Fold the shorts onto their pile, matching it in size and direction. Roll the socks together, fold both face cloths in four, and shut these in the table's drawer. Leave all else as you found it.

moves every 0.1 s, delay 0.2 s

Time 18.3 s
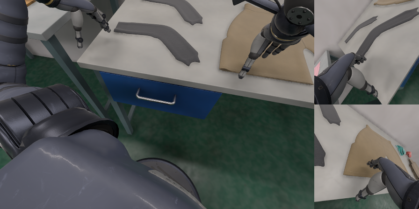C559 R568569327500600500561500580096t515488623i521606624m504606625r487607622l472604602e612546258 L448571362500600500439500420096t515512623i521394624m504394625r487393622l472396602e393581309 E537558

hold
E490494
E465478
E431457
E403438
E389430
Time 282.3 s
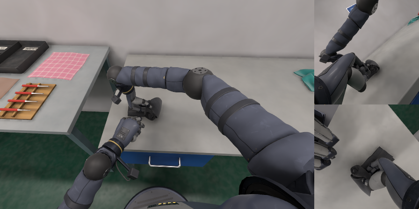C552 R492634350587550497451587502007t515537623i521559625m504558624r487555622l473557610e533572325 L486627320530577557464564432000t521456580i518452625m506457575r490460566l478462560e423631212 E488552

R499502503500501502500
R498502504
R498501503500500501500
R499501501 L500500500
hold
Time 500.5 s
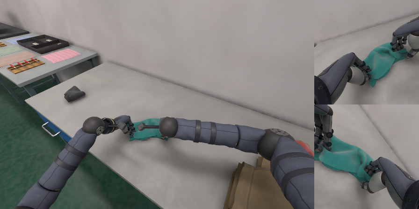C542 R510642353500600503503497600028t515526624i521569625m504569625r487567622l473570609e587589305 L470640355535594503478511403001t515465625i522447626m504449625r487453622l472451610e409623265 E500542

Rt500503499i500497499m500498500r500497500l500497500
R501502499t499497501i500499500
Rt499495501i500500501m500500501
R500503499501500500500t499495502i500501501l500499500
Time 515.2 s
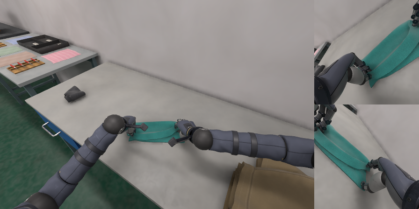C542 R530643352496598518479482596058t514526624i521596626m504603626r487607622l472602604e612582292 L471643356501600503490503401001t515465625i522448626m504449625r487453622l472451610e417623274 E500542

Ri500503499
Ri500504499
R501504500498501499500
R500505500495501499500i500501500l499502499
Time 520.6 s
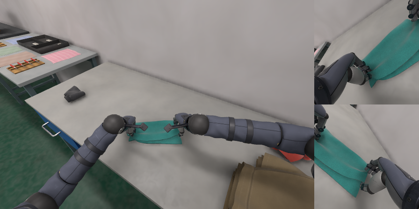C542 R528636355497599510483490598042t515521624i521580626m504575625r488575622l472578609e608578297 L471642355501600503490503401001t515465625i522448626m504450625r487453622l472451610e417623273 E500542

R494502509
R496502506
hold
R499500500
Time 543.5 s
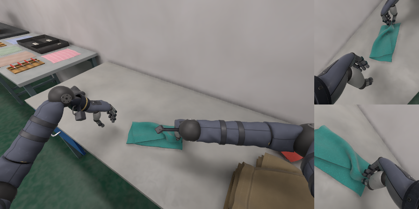C542 R526638346500600503503497600007t516535624i521556626m504558626r487558622l471559610e603578300 L445621354500600500423500436032t515477624i521430625m504429625r488429622l472427609e394606276 E500542

R501500495t500498500
R500500496l501502500
hold
hold
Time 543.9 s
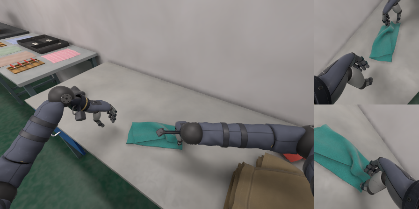C542 R527639344500600503503497600037t515521624i521573625m504572625r488572622l472574609e604579299 L445621354500600500423500436032t515477624i521430625m504429625r488429622l472427609e394606276 E500542

hold
R501492500e502493501 L505502502500497500500t500502500i500498500m500498500r500498500l500498500
R501484500e504490501 L511504505500493499500
R502480502500500501500e504488501 L518507509501490499500m500499500
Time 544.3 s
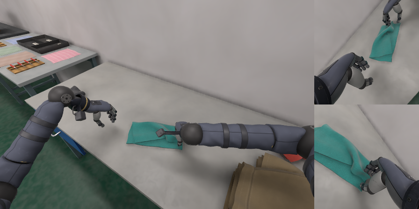C542 R527639343500600502503498600036t515521624i521573625m504572625r488572622l472575609e605579299 L445621354500600500424500435032t515477624i521430625m504429625r488429622l472427609e394606276 E500542

R502481505500499501500 L524509513501486499500
R503487514499498500500 L528508516500484500500
R504495523498498500500 L529508517499484501500
R503498529498497500500 L530508518500484501500
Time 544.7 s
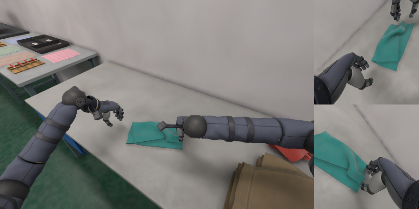C542 R528630345499600503502497600036t515521624i521572625m504572625r488573622l472575609e606574300 L454624359501600501437501422036t515479624i521428625m504428626r488427622l472426609e399609278 E500542

R503500531499497500500 L530509519500484501500
R503504530497498500500 L528512520498485501500
R503508526495498500500e491496507 L525516519496488502500
R502510520496498500500 L518515516496491502500
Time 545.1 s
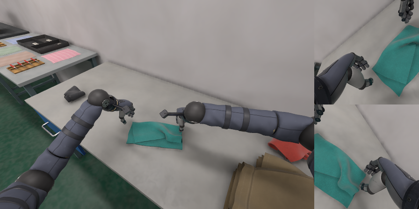C542 R529630358500600499498501600036t515521624i521572625m504572625r488573622l472575609e605572301 L467628367500600499458499409036t515479624i521428625m504428625r488427622l472426609e412612285 E500542

R501510513497499500500 L512511511497494501500
R500507505 L505506504
L501501500
hold
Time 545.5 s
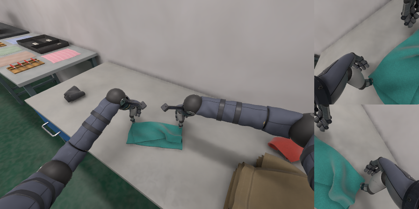C542 R530634365500600492496508600036t515521624i521572625m504572625r488573622l472575609e601572304 L474634373498600493469493405036t515479624i521428625m504428625r488427622l472426609e423611291 E500542

hold
R497508500500498500500 L502508501500499501500
R494516500500496500500 L504516502500498501500
R493518500501496500500 L504519502500498500500
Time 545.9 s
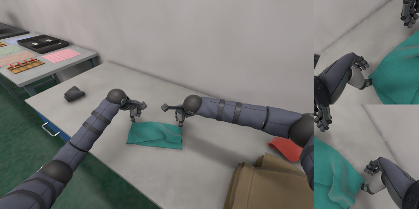C542 R530635366500600493496507600036t515521624i521572625m504572625r488573622l472575609e601572304 L474635373498600494470493405036t515479624i521428625m504428625r488427622l472426609e424612292 E500542

R494516500501496500500 L504517502500498500500
R496510500 L503510501
L501503500
hold
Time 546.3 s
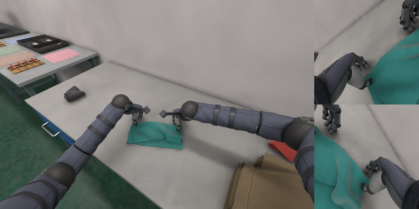C542 R527642366501600493490507599036t515521624i521572625m504572625r488573622l472575609e599576304 L476642374498600493472493404036t515479624i521428625m504428625r488427622l472426609e426614291 E500542

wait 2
R500501500
L500501499
R500502500
R500502500
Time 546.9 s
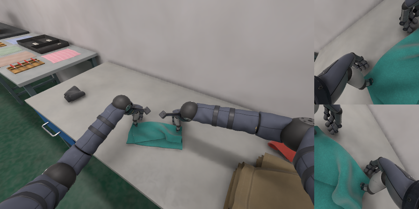C542 R527643366501600494490506599036t515521624i521572625m504572625r488573622l472575609e598576304 L476643374498600493472493404036t515479624i521428625m504428625r488427622l472426609e426614290 E500542

R500503500
L500501500
L500502500
hold
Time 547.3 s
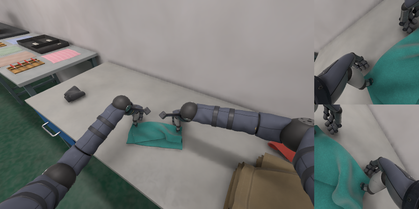C542 R527644366500600494490506599036t515521624i521572625m504572625r488573622l472575609e598577304 L476643374498600493472493404036t515479624i521428625m504428625r488427622l472426609e426614290 E500542

Rt501500501
Lt501500500
hold
Rt501500500
R500502499t501505500i500496500m500496500r500495500l500497500 Lt500496500i500504500m500505500r500504500l500505500
R500502498t500506500i500495500m500495500l500496500 L499500499t500495500i500505500r500505500
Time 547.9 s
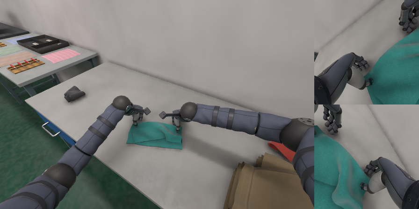C542 R527643366500600494490506599036t515522625i521572625m504572625r488573622l472575609e598577304 L476643374498600493472493404035t515478624i521428625m504428625r488427622l472426609e426614290 E500542

R501502497i500495500m500495500r500495500l500496500 L499500497i500505500m500506500r500505500l500505500
R501502496t501507499i500495500m500495500r500494500l500495500 L499501496t500495500i500505500m500506500r500505500l500505500
R501502495t501507499i500495500m500495500l500495500 L499501496t500496500i500505500m500506500r500505500l500505500
R501502495i500495500m500495500r500494500l500495500 L499500496t500496500i500505500m500506500r500505500l500505500
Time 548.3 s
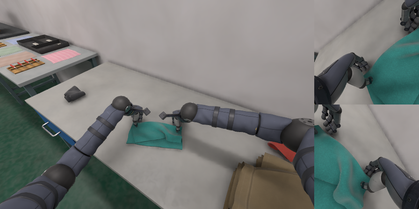C542 R527643365500600494490506599028t514525625i521568625m504568625r488568622l472571609e598577304 L475643373498600493472493404027t515474624i521432625m504433626r488432622l472430609e426614290 E500542

R501502495i500495500m500495500r500494500l500495500 L499500496t500497500i500506500m500506500r500505500l500505500
R501502495t500503500i500495500m500495500r500494500l500494500 L498500496t500497500i500506500m500506500r500505500l500505500
R501502495t500502501i500494500m500495500r500494500l500494500 L498501496t500496500i500506499m500506499r500505500l500505500
R501503496t500502501i500494500m500495500r500494500l500494500 L499502497t500496500i500506500m500507499r500505500l500505500
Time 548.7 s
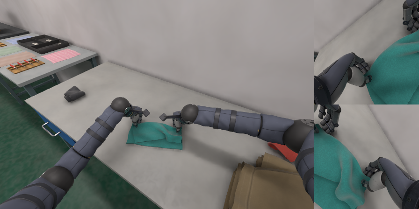C542 R527643363500600494490506599014t515532624i521562626m504561625r488559622l472564609e600577303 L475643371498600493472493404013t515469624i521440626m504441626r488439622l472438609e425615289 E500542

Rt500503501i500493500m500494500r500494500l500494500 L499502498t500496500i500506500m500506499r500505500l500505500
R500503498t500504500i500492499m500494500r500494500l500494500 L499503499t500495500i500506500m500506500r500505500l501505500
Rt500506499i500490498m500493499r500494499l501494500 Lt500495500i500507499m500506500r500505500l501505500
Rt500507500i499490498m500493499l501494500 Lt499494499i500507498m500507499r500505500l500505500
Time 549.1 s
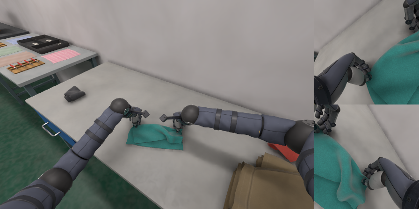C542 R527643362500600494490506599007t515535625i522558627m504556626r488552622l472556610e600577303 L475643370498600494472493404004t516465625i521446626m504447626r488445622l472444609e424616288 E500542

R501504499t500503499i499496498m500492498 Li500504499m500504498r500506500l500505500
Rt501509498i499493498m500495498r500499500 Lt500490497i500505498m501505497
Rt501514496i499489497m501493497 Lt500486496i499506498m501506497
Rt502517495i499488496l500499500 Lm501506497
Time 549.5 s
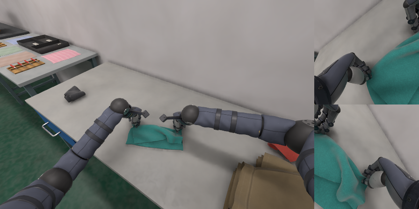C542 R527643362500600494490506599004t514534626i521555627m503552627r488547621l473550610e600577303 L475643370498600494472493404000t516465625i521451625m503449627r487452622l472450609e424616288 E500542

Rm501493497
R501504499t502518494 Lt500488496i500505498
R501501499500499499500t502522493i498489496m501492496 L500500500500499500500t501484494i499507497m501507496
R501497499500498499500t502523492 L499496499501498500500t501483494
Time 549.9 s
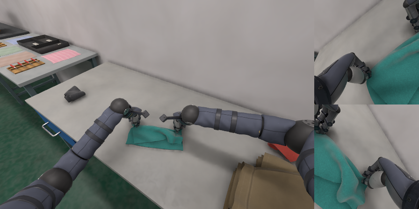C542 R527643362500600494490506599002t514534626i522551626m504552627r488547622l473549610e600577303 L475643370498600493472493404000t516461625i521453625m504449627r487453622l473451609e424616288 E500542

R501492499501498500500 L499491499502497499500
R501487499502497500500 L499486498503497499500m500508497
R501484499503497500500 L500483496503498499500
R500484499 L500484495
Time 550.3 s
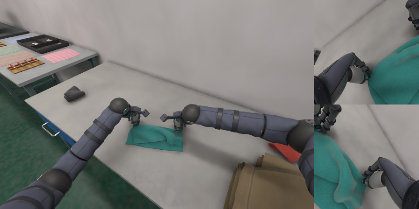C542 R527641361501600494487506599002t514535626i520551626m505553627r488547622l473549610e601576302 L474641369499600495475495403000t515460624i520452625m504449626r487454622l473451609e423616287 E500542

R500485499501498500500 L501485495501499500500i500509496
R500486498502498501500 L501485494502499500500i500510496
R501488498 L501488494
R501492499501499500500 L500493495
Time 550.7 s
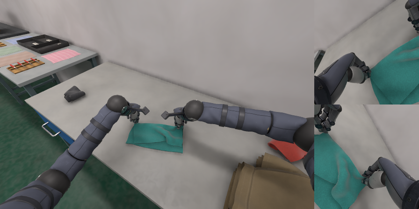C542 R528634361501600498483502599002t514535626i520552626m505553627r488547621l473549610e603574302 L475633367500600499478498403000t514458624i521451625m504453626r487454622l473451609e422616287 E500542

R500496500 L500496498t501492497i499504498m501499498r500496500l500496500
Lt501493497
Lt502490497i499505498
Lt502486495i499508497m500503499
